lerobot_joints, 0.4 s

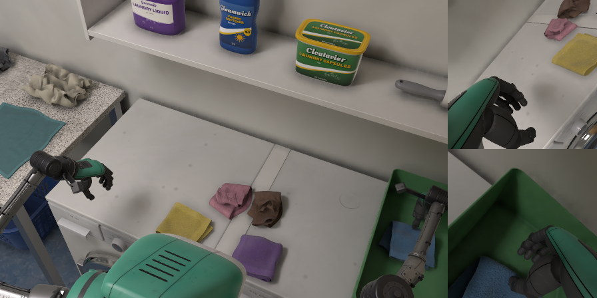R joints 101 51 -71 34 78 -69 -6, 665 -556 899, -13 4 -99, 97 -21 -13, 38, tips 15 21 125, 21 73 126, 4 73 125, -12 73 121, -27 75 109. L joints 98 98 -63 115 107 -73 -11, 450 376 1006, 1 0 -100, -87 50 -1, 38, tips 15 -20 125, 21 -73 125, 4 -73 125, -13 -73 122, -27 -75 110. Torso joints 161. Base. Camera -271 -184 2066, 67 17 -72, 25 -97 0
{"right_j1.pos": 100.6, "right_j2.pos": 50.5, "right_j3.pos": -70.8, "right_j4.pos": 34.0, "right_j5.pos": 78.2, "right_j6.pos": -68.7, "right_j7.pos": -6.0, "right_grip.pos": 39, "right_thumb_x.pos": 15.5, "right_thumb_y.pos": 20.5, "right_thumb_z.pos": 124.6, "right_index_x.pos": 20.6, "right_index_y.pos": 73.1, "right_index_z.pos": 125.6, "right_middle_x.pos": 4.4, "right_middle_y.pos": 73.0, "right_middle_z.pos": 125.2, "right_ring_x.pos": -12.2, "right_ring_y.pos": 73.4, "right_ring_z.pos": 121.2, "right_little_x.pos": -27.2, "right_little_y.pos": 75.1, "right_little_z.pos": 109.3, "left_j1.pos": 98.3, "left_j2.pos": 97.7, "left_j3.pos": -62.7, "left_j4.pos": 114.6, "left_j5.pos": 107.2, "left_j6.pos": -72.8, "left_j7.pos": -10.7, "left_grip.pos": 40, "left_thumb_x.pos": 14.9, "left_thumb_y.pos": -20.3, "left_thumb_z.pos": 124.7, "left_index_x.pos": 20.8, "left_index_y.pos": -73.2, "left_index_z.pos": 125.4, "left_middle_x.pos": 4.2, "left_middle_y.pos": -73.5, "left_middle_z.pos": 125.5, "left_ring_x.pos": -12.7, "left_ring_y.pos": -73.0, "left_ring_z.pos": 121.9, "left_little_x.pos": -27.3, "left_little_y.pos": -75.4, "left_little_z.pos": 109.6, "t1.pos": 161.1, "forward.pos": 0.0, "left.pos": 0.0, "turn_left.pos": 0.0}

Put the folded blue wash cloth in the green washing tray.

{"right_j1.pos": 101.9, "right_j2.pos": 56.7, "right_j3.pos": -73.0, "right_j4.pos": 44.7, "right_j5.pos": 79.1, "right_j6.pos": -66.9, "right_j7.pos": -1.2, "right_grip.pos": 39, "right_thumb_x.pos": 15.4, "right_thumb_y.pos": 20.6, "right_thumb_z.pos": 124.2, "right_index_x.pos": 20.6, "right_index_y.pos": 72.5, "right_index_z.pos": 125.6, "right_middle_x.pos": 4.8, "right_middle_y.pos": 73.0, "right_middle_z.pos": 124.9, "right_ring_x.pos": -11.4, "right_ring_y.pos": 73.8, "right_ring_z.pos": 120.4, "right_little_x.pos": -27.1, "right_little_y.pos": 75.1, "right_little_z.pos": 109.1, "left_j1.pos": 98.2, "left_j2.pos": 97.7, "left_j3.pos": -62.8, "left_j4.pos": 114.6, "left_j5.pos": 107.2, "left_j6.pos": -72.7, "left_j7.pos": -10.7, "left_grip.pos": 39, "left_thumb_x.pos": 15.0, "left_thumb_y.pos": -19.7, "left_thumb_z.pos": 124.5, "left_index_x.pos": 20.8, "left_index_y.pos": -73.2, "left_index_z.pos": 125.3, "left_middle_x.pos": 4.4, "left_middle_y.pos": -73.7, "left_middle_z.pos": 125.7, "left_ring_x.pos": -12.6, "left_ring_y.pos": -73.0, "left_ring_z.pos": 121.8, "left_little_x.pos": -27.3, "left_little_y.pos": -75.6, "left_little_z.pos": 109.6, "t1.pos": 161.5, "forward.pos": 0.0, "left.pos": 0.0, "turn_left.pos": 0.0}
